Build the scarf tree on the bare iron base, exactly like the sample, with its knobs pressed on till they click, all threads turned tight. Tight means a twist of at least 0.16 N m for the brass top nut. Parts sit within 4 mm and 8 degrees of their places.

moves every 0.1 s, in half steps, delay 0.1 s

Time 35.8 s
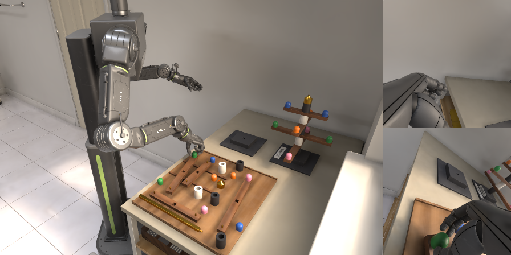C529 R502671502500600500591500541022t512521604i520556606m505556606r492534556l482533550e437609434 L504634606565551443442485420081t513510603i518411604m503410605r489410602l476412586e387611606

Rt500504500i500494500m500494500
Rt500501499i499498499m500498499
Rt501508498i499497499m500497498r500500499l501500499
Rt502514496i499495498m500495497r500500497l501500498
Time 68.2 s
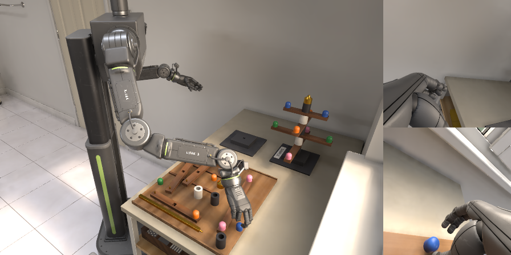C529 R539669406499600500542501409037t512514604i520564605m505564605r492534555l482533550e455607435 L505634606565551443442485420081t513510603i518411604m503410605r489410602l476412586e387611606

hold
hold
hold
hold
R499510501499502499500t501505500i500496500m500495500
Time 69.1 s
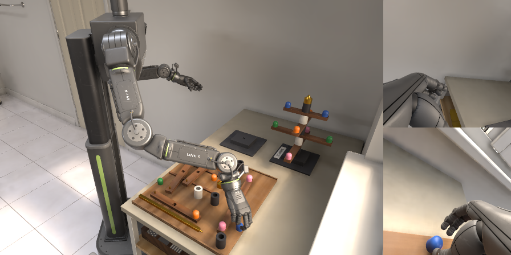C529 R539674406500600500541500409027t513519604i520559605m505558605r492534555l482533550e457609437 L505634606565551443442485420081t513510603i518411604m503410605r489410602l476412586e387611606

R499516501i500496500m500495500
Rt500504500i500496500m500495500
Rt500504500i500496500m500495500
Rt500499500i500496500m501500500
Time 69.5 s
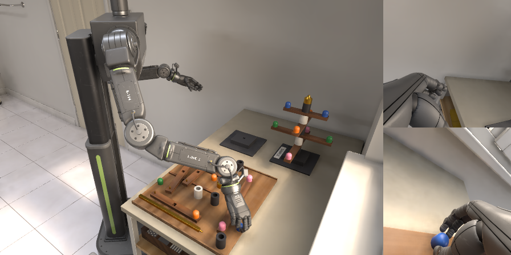C529 R539676406500600500541500409020t513522604i520555605m505553605r492534555l482533550e458609438 L505634606565551443442485420081t513510603i518411604m503410605r489410602l476412586e387611606

Ri500496500
Ri500496500m500501499
Rt500505499i499500500m500497499
R499500501t501511498i499499499m499495498r500500498l500501499
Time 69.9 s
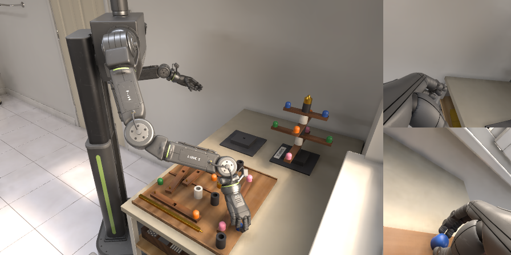C529 R539677406500600500541500409019t513520604i520552605m505553605r492534555l482533550e458609438 L505634606565551443442485420081t513510603i518411604m503410605r489410602l476412586e387611606

R497496503t501510498m500496499l500500498
R498480516t501509498i500497499m500496499r500500497
R498460532501496499500t500509498i500496499m500495498l500500498
R495444565501486499500t500510498i500495499m500494498r500500498l501500498e465496481
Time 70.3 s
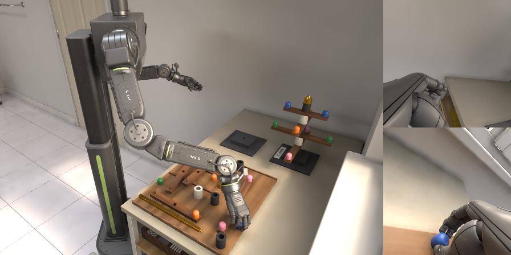C529 R539674408500600500542500409017t513523604i520553605m506553605r492534553l482533548e456609438 L505634605565551443442485420081t513510603i518411604m503410605r489410602l476412586e387611606

R487440592500476500500m499493498r500500498e455496479
R474446612500466500500t500512497r500500498l501501498e447496479
R461456619500460500500t501514496i499494498m499492497r500500498l500500498e440494480
R446470614500456500500t501515496r500500498
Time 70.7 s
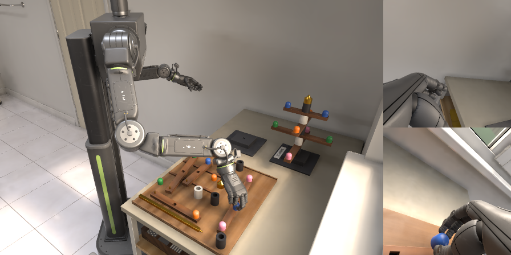C529 R536665425500600499556499417016t513523604i520552605m505552606r492534551l483533545e448608434 L505634606565551443442485420081t513510603i518411604m503410605r489410602l476412586e387611606

R435482608501454501500t501515496i499493498m500491496r500500498l500500498
R424492600501452501500r500501498
R414498592503452500500l500501499
R403502584503452500500
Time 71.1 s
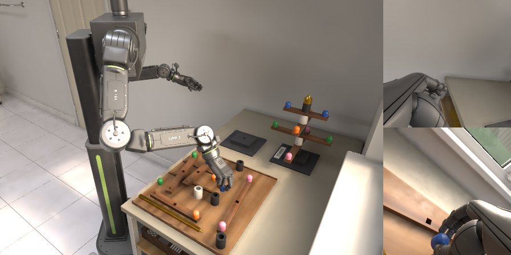C529 R526663440500600499574499433016t513523604i520552605m505552605r492534548l482533544e439607431 L504634606565551443442485420081t513510603i518411604m503410605r489410602l476412586e387611606

R394502578501454501500e425454467
R386500569501456501500r499501499l500501499
R385500562501462501500
R395500549500470500500
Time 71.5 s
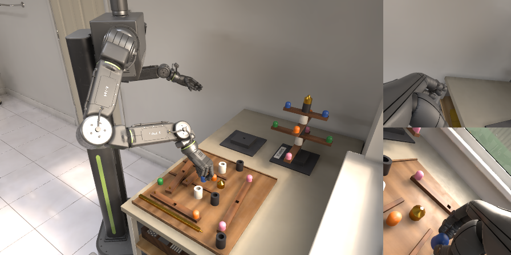C529 R506663454500600500590500457016t513523604i520551605m505552605r491535547l482535543e422598425 L504634606565551443442485420081t513510603i518411604m503410605r489410602l476412586e387611606

R414500537500482500500
R444500522500490500500
R473500512501496501500
Rt500511497i499496498m500493497r500501499
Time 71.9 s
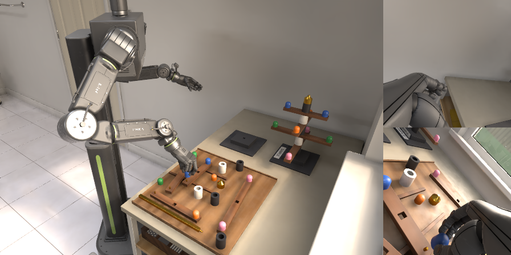C529 R495663459501600500594499465016t513523604i520551605m505552605r491535547l482535543e415594425 L504634606565551443442485420081t513510603i518411604m503410605r489410602l476412586e387611606

R500500500
Ri499496499
R500500500
hold
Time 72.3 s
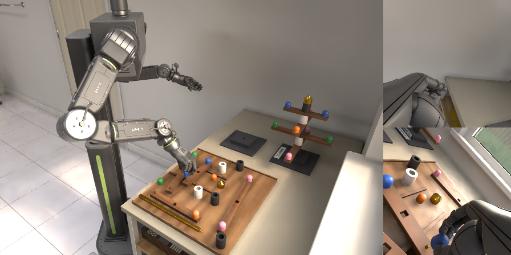C529 R494663459500600500594500465016t513523604i520552605m505552605r491536547l482535543e415594424 L504634606565551443442485420081t513510603i518411604m503410605r489410602l476412586e387611606

hold
R501502501
hold
hold
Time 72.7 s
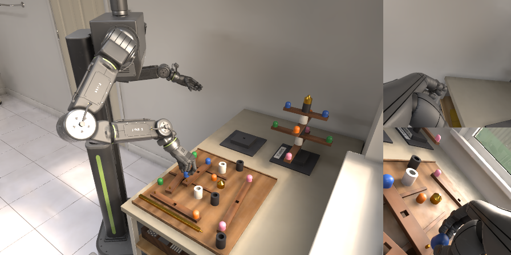C529 R494663459500600500594500465016t513523604i520552605m505552605r491536547l482535543e415594425 L504634606565551443442485420081t513510603i518411604m503410605r489410602l476412586e387611606

hold
R500514503
R501526504500500503500
R501530504
R500524503
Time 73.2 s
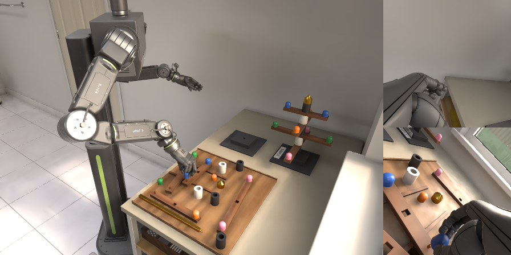C529 R494666459499600500594501465016t513523604i520552605m505552605r491536547l482535543e415596426 L504634606565551443442485420081t513510603i518411604m503410605r489410602l476412586e387611606

R499518501
R499514501e504504502
R500514500
R500514500501500499500
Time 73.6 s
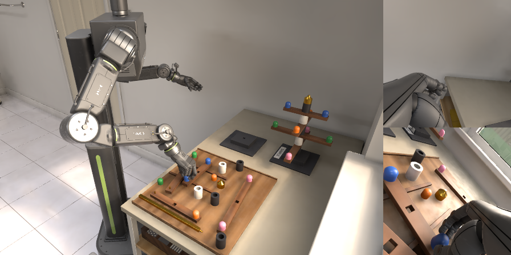C529 R494669459499600500594501465016t513523604i520552605m505552605r491536547l482535543e415597427 L504634606565551443442485420081t513510603i518411604m503410605r489410602l476412586e387611606

R497512497512500492500
R495510491523500484500
R490510487530500477500
R489510486532500475500t500514496i499495498m500492497
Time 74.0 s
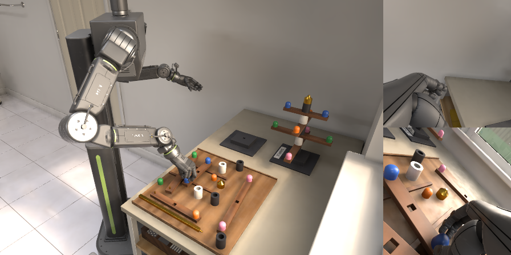C529 R494671459504600508594499465016t513523605i520551605m505552605r491536547l482535543e412595427 L504634606565551443442485420081t513510603i518411604m503410605r489410602l476412586e387611606

R490508490523500484500t500515496i499494498
R496504496513500490500t500516495m499491496
Rt500514497i499496499m499492497
Rt501515496i499495499
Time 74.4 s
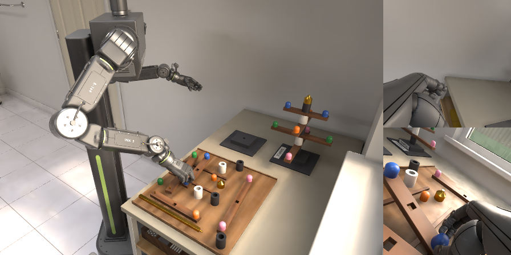C529 R493672458513597520593495465016t513523604i520551605m506552605r491536547l482535543e408593427 L504634606565551443442485420081t513510603i518411604m503410605r489410602l476412586e387611606

Ri499494498m500491496
Rt501516495
R501504501t502528489i498488495m499485493r500500501l500500501
R501510501t506542475i497480490m498478487
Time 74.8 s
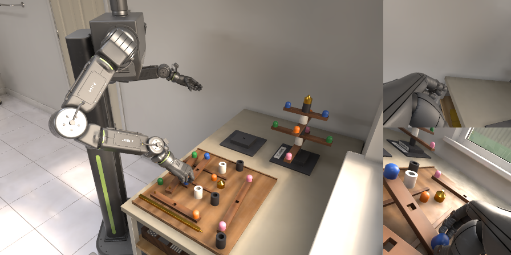C529 R493672458514597521593494465015t513523604i520551605m505552605r491536547l482535543e407593428 L504634606565551443442485420081t513510603i518411604m503410605r489410602l476412586e387611606

R501514504t507547468i496477488m498475484
R501518504i497476488m499475484
R503522506i499475487
Rt508546467m499475485r500500499l500500499
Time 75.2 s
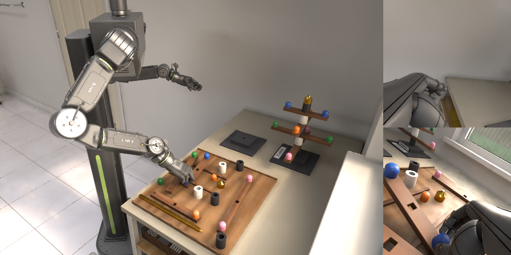C529 R493673458515597520593493465014t513524604i519550605m505551604r491536548l482535543e407595429 L504634606565551443442485420081t513510603i518411604m503410605r489410602l476412586e387611606

R503522503
R501520501
hold
hold
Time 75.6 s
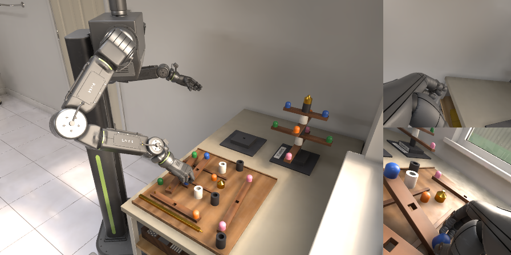C529 R493673458515597520593493465014t513524604i519550604m504551604r492536547l481535542e407595429 L504634606565550443442485420081t513510603i518411604m503410605r489410602l476412586e387611606

R503502503490500512500t507545471i497478489m499477488
R505488506478500521500t505539478i498482492m500480491
R510484510470500526500t504533484i498485494m500484493r500501499
R510484513468500525500t502525490i498489496m500487494
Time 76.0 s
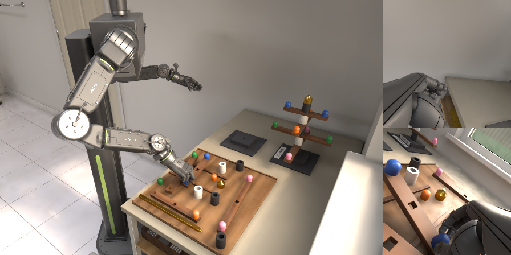C529 R494672458509599513594496465013t513525604i521550605m505552605r492536547l481535542e409595428 L504634606565551443442485420081t513510603i518411604m503410605r489410602l476412586e387611606

R507488510477500519500t501521493i497491497m500488495
Rt500519494i498492497m498489495
Rt501518495m498490496
Rt500512497i499496499m499493498
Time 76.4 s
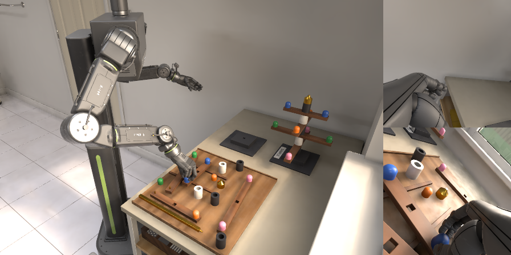C529 R495670459498600500594502465015t514523605i520551605m505552605r492537546l481535542e415598427 L504634606565551443442485420081t513510603i518411604m503410605r489410602l476412586e387611606

Rt501511497m500494498r500500501
Ri499497499
Rt500511497
Rt500510497
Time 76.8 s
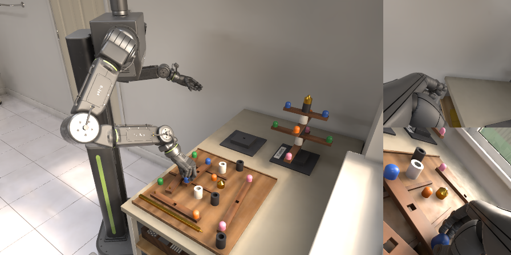C529 R495670459498600500594502465016t514523605i520552605m505552606r492537547l481535542e415597427 L504634606565551443442485420081t513510603i518411604m503410605r489410602l476412586e387611606

R500502500t500505499i500498499m500497499
R501504501500498500500t500499500i501500500m499500500
Ri500501500m500501500
R501498501500500500500t500499500i500502500m500502500
R500486500t500498500i499503500m500503500
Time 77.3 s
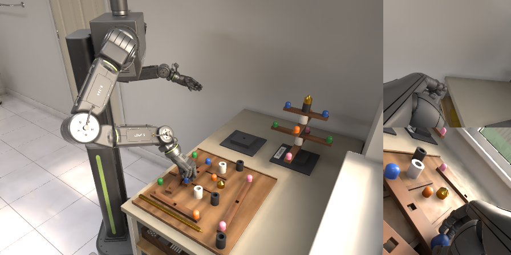C529 R495671459498600500594502466019t514521605i520553605m504553606r492537547l481535542e416598427 L504634606565551443442485420081t513510603i518411604m503410605r489410602l476412586e387611606

R499472501t500497500i500504500m500504500
R514462506t500492499i500509500m500510499r500500501l500500501
R538460514499498499500t499494500i500509500r500497503l501498504e533504491
R566472523500494497500m501507500r500497505l501499503
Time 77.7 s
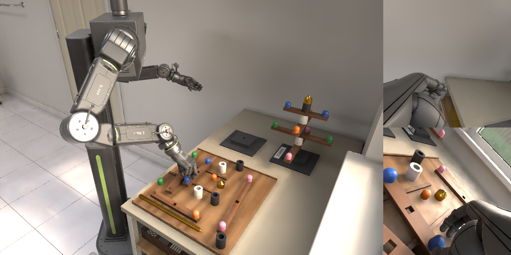C529 R496666460498600500594502465030t514517604i520559605m504560605r492537547l481535543e417597426 L504634606565551443442485420081t513510603i518411604m503410605r489410602l476412586e387611606

R587490531500490497500r500498505l501499505
R599506535500488497500
R602516538500488497500r500500502l500499503
R590524534r500500502l500499502
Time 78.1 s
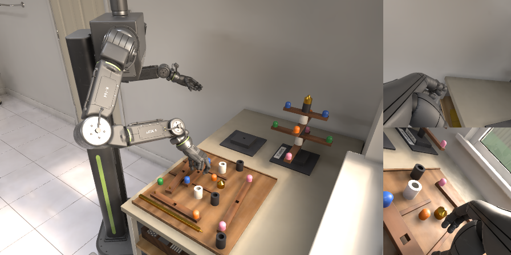C529 R510665465500600500595500470038t513514605i520564605m505565606r492534553l482533548e429605430 L504634606565551443442485420081t513510603i518411604m503410605r489410602l476412586e387611606

R569528526500494500500l500500501
R543522517r500500502l500500501
hold
hold
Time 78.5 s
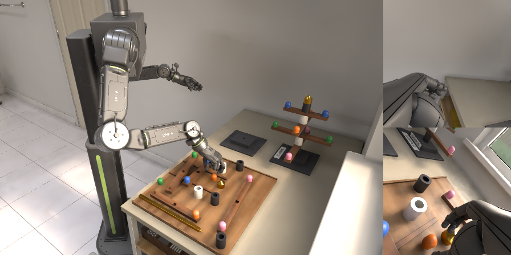C529 R522669469499600500596500473038t513514605i520564605m505565606r492534555l482533550e437610435 L505634606565551443442485420081t513510603i518411604m503410605r489410602l476412586e387611606

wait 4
R499500499
hold
hold
hold
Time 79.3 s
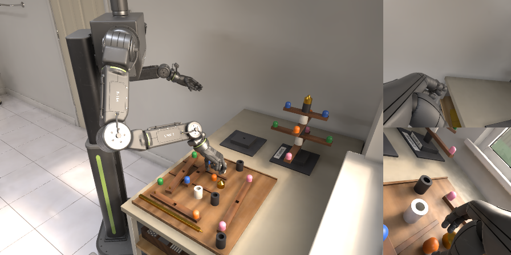C529 R522669469500600500596500473038t513514605i520564605m505565606r492534555l482533550e437610435 L504634606565551443442485420081t513510603i518411604m503410605r489410602l476412586e387611606

R500512500t500504500i500497500m500496500
R503526500t500506500i500495500m500494500
R503536500
R500536500t500505500i500495500m500494500
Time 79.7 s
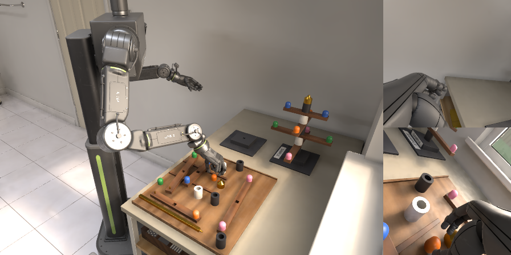C529 R522673469500600500596500473029t513518605i520560605m505560606r492534555l482533550e437611436 L504634606565551443442485420081t513510603i518411604m503410605r489410602l476412586e387611606

R499528501t500505500i500495500m500494500
R499518501t500505500i500495500m500494500
Rt500505500i500495500m500494500
Rt500503500i500495500m500494500
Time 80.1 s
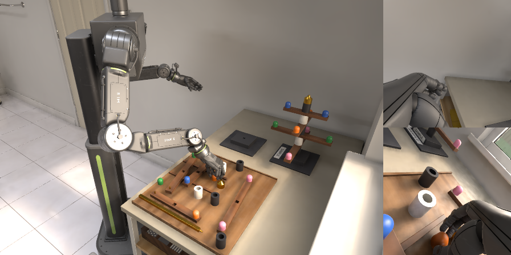C529 R522677469500600500596500473019t513523605i520555605m505554606r492534555l482533550e437612438 L504634606565551443442485420081t513510603i518411604m503410605r489410602l476412586e387611606

Rt500503499i500499500m500498499
Rt500510497i499497499m500496498r500500499l501500499
Rt501516495i499496498m500495497r500500497l501500498
Rt501517495i499494498m500493497
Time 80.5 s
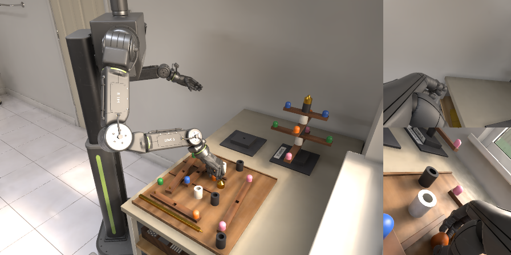C529 R522677469500600500596500473017t513523605i520554605m505553606r492534555l482533549e437612438 L504634606565551443442485420081t513510603i518411604m503410605r489410602l476412586e387611606

Ri499493497m500492496l501500498
R497496500i499492498r500500498l501500498
R487478495r500500498e493486481
R473456489501498499500i499493498m499492497r500500498l500500498e483470464
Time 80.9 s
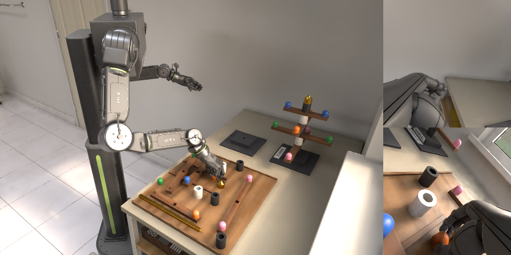C529 R522676468500600500596500473016t513524604i520554605m506552605r492534552l483533547e437612437 L504634606565551443442485420081t513510603i518411604m503410605r489410602l476412586e387611606

R447440476500492500500e464444438
R420434465500484500500r500500498l500500498e447418421
R401438456500478500500e439392409
R388446454500474500500e440370411
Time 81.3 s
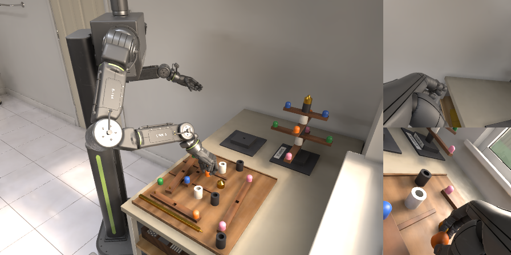C529 R513667464500600500598500479016t513524604i520553605m505552605r492533550l482533545e431604429 L505634606565551443442485420081t513510603i518411604m503410605r489410602l476412586e387611606

R384460453500470500500r500501498l500501499
R384472456500468500500
R398486462500472500500
R415496471500476503500
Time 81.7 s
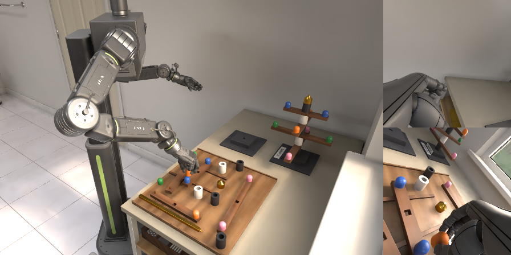C529 R494660456501600500600499495016t513524604i520553605m505552605r492534548l482534544e421582415 L504634605565551443442485420081t513510603i518411604m503410605r489410602l476412586e387611606

R429502474500482503500e419468516
R431506474500484503500r499501499l500501499e364518568
R426512468499484501500e324552619
R419516467499482499500e329560651
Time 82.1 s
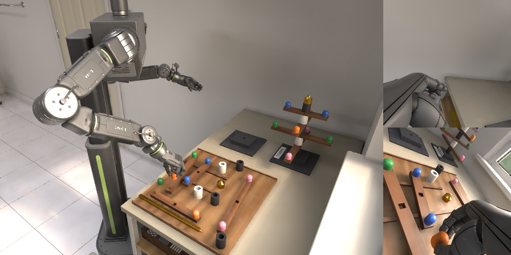C529 R479661450499600501600501508016t513524604i520553605m505552605r491535547l482535543e400576422 L505634605565551443442485420081t513510603i518411604m503410605r489410602l476412586e387611606

R419520467499484496500e366550649
R426522471499488496500e407536626
R443522477499492499500e442522590
R466514488e472512552
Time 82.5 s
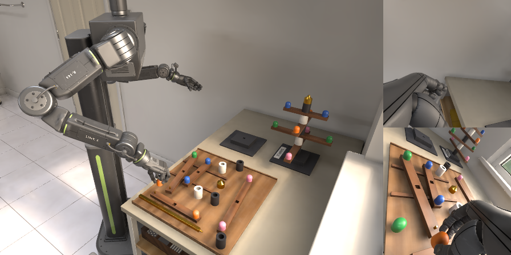C529 R468664446501600500599499515016t513524604i520553605m505552605r491535547l482535543e383582440 L504634606565551443442485420081t513510603i518411604m503410605r489410602l476412586e387611606

Re488506522
hold
hold
hold
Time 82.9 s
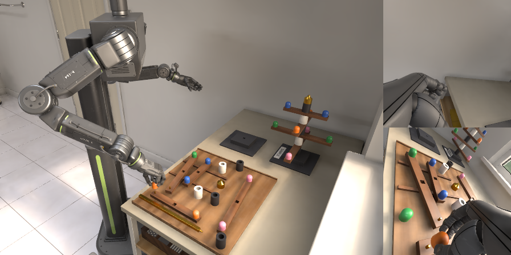C529 R465665444500600500599500516016t513524604i520553605m505552605r491535547l482535543e379584447 L504634606565551443442485420081t513510603i518411604m503410605r489410602l476412586e387611606

hold
hold
R503500500
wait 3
R500516500501498501500e504516510
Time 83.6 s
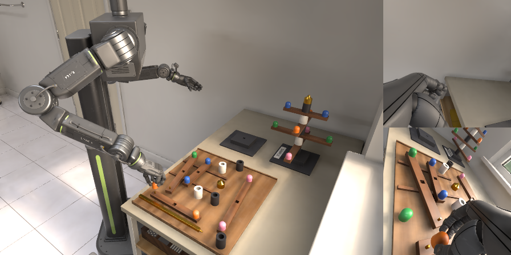C529 R465665444500600500599500516016t513524604i520553605m505552605r491535547l482535543e379584446 L504634606565551443442485420081t513510603i518411604m503410605r489410602l476412586e387611606

R500530500501498504500e507530519
R499534501e509532519
R501526501
R501518501
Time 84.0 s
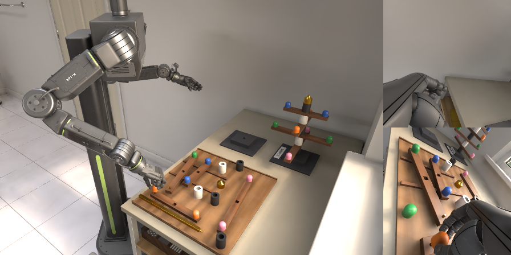C529 R464670444499600501599501517016t513524604i520553605m505552605r491535547l482535543e380587448 L504634606565551443442485420081t513510603i518411604m503410605r489410602l476412586e387611606

R501516501
R500514500
R501512501
R500508500
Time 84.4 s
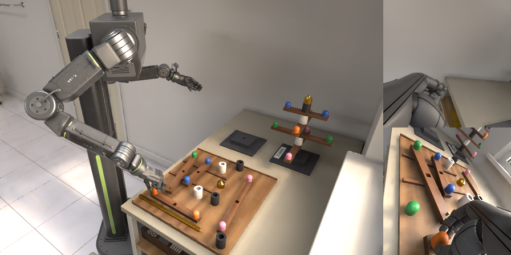C529 R464673444498600501599501517016t513524604i520553605m505552605r491535547l482535543e381589449 L504634606565551443442485420081t513510603i518411604m503410605r489410602l476412586e387611606

hold
hold
R501504501t501521493i499490497m500490496r500501500
R501508501t504535482i497482493m499483491r500501501l500500501
R500512500t507547468i496475488m499476486
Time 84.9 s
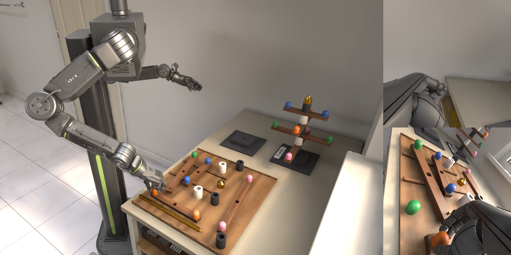C529 R464673444499600500599501517016t513524604i520553605m505552605r491535547l482535543e381590449 L504634606565551443442485420081t513510603i518411604m503410605r489410602l476412586e387611606

R500518500t508547467m499476485
R501520499i496474487m501478487r500500499
R500522500l500500499
R501522501i495475488m500477486
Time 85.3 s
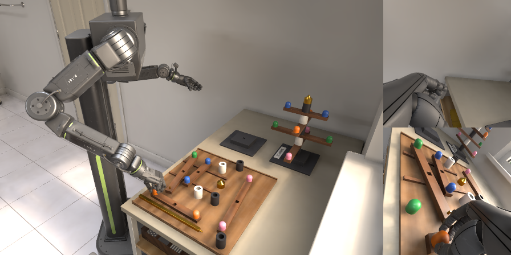C529 R464674444499600500599501517013t514526604i521553605m504550604r491536548l482535544e382590449 L504634606565550443442485420081t513510603i518411604m503410605r489410602l476412586e387611606

R501520501
hold
hold
R500504500t503528488i497487495m500488494
R500492500t501500500i500499500m500499500
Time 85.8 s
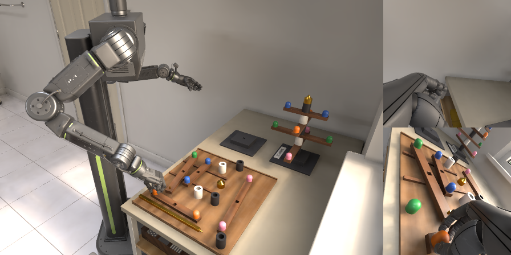C529 R464674444499600500599501517013t514526604i521553605m504550604r491536547l481535543e382590448 L504634606565550443442485420081t513510603i518411604m503410605r489410602l476412586e387611606

R501486501t500499500i500501500m500501500
R501480501501500501500t500498500i500501500m500502500
R501472501i500502500m500502500
R500466506t500499500i500502500m500502500e488494517
